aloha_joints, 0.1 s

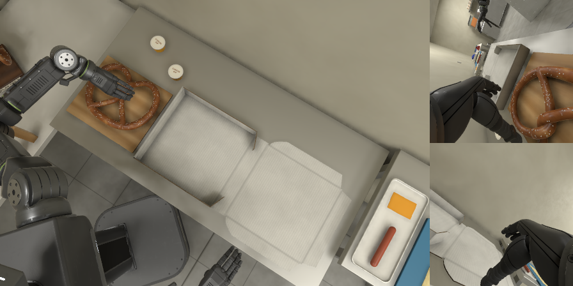R joints 7 57 -53 135 -30 -36 72, 408 -98 160, 53 31 -79, 68 39 62, 81, tips 13 -10 103, 18 89 104, 3 90 105, -11 90 102, -24 88 86. L joints -55 40 59 102 105 -73 -106, 238 533 138, 36 15 -92, -48 88 -4, 81, tips 13 10 103, 18 -89 104, 3 -89 105, -11 -90 102, -24 -88 86. Torso joints 814. Base. Camera 425 57 1153, 6 19 -98, 95 -31 0
[-0.965, 0.707, 1.032, 1.787, 1.838, -1.266, -1.844, 1.00, 0.013, 0.010, 0.103, 0.018, -0.089, 0.104, 0.003, -0.089, 0.105, -0.011, -0.090, 0.102, -0.024, -0.088, 0.086, 0.124, 0.995, -0.916, 2.355, -0.518, -0.630, 1.262, 1.00, 0.013, -0.010, 0.103, 0.018, 0.089, 0.104, 0.003, 0.090, 0.105, -0.011, 0.090, 0.102, -0.024, 0.088, 0.086, 0.814, 0.000, 0.000, 0.000]

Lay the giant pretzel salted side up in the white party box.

[-1.022, 0.666, 1.108, 1.805, 1.833, -1.262, -1.851, 1.00, 0.013, 0.010, 0.103, 0.018, -0.089, 0.104, 0.003, -0.089, 0.105, -0.011, -0.090, 0.102, -0.024, -0.088, 0.086, 0.124, 0.994, -0.917, 2.355, -0.518, -0.630, 1.262, 1.00, 0.013, -0.010, 0.103, 0.018, 0.089, 0.104, 0.003, 0.090, 0.105, -0.011, 0.090, 0.102, -0.024, 0.088, 0.086, 0.815, 0.000, 0.000, 0.000]
